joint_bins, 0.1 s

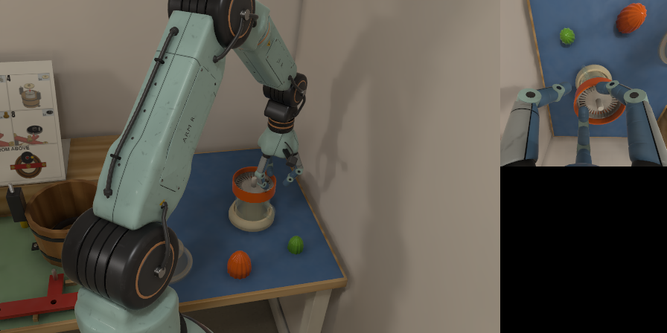R joints 43 33 99 7 44 -109, 359 -349 161, -2 1 -100, 47 88 0, 44, tips 0 -30 146, 26 15 146, -26 15 146. Torso joints 272. Base. Camera -492 -40 879, 77 -22 -60, -23 -97 6

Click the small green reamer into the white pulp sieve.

136 130 133 130 122 118 80 128 128 128 128 128 128 128 128 128 128 128 128 128
